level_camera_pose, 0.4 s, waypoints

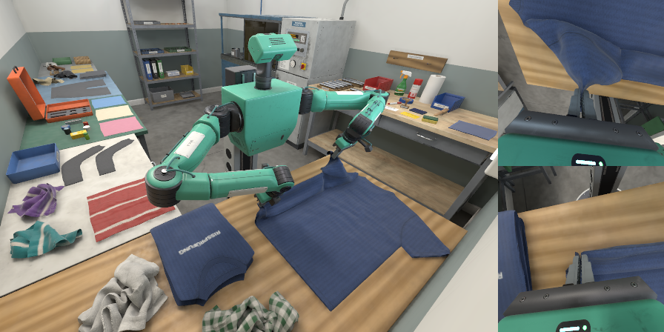R 73 661 672, -25 90 35, 83 1 56, 4. L 440 584 933, -19 94 29, -83 0 -56, 4. Base. Camera 1555, 2 58 82, 100 -3 0
R518665418475590535583501556004 L610646483481594529417500444004 B500500500

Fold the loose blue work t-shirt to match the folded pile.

R517665419475590535583501556002 L609646484480593530417500444002 B505500500
